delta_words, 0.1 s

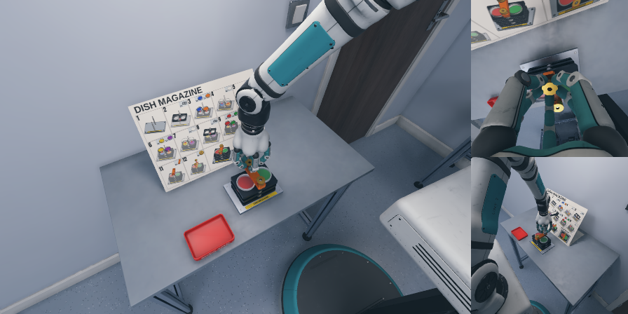R 44 566 430, 0 100 0, 75 0 -66, 22, tips 0 -19 146, 18 -6 147, 11 15 146, -11 16 146, -17 -6 146. Base. Camera 687, 0 78 62, 100 0 0

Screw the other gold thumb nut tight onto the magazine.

R down 2 near 1 cw 4 close 15t500510495i485506492m492488492r510488492l515504491 B500500500
